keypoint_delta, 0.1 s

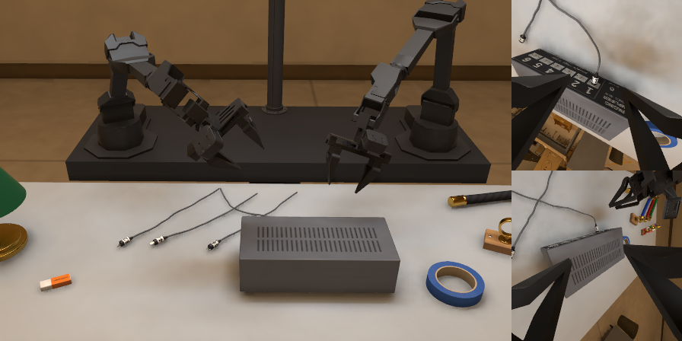R -14 486 912, 69 72 12, 72 -70 5, 66. L 208 604 994, -32 89 -31, 94 33 -3, 66. Camera 1516, 0 50 87, 100 0 0

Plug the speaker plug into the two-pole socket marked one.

R500500500500500500500500500 L504488509499499500499499500
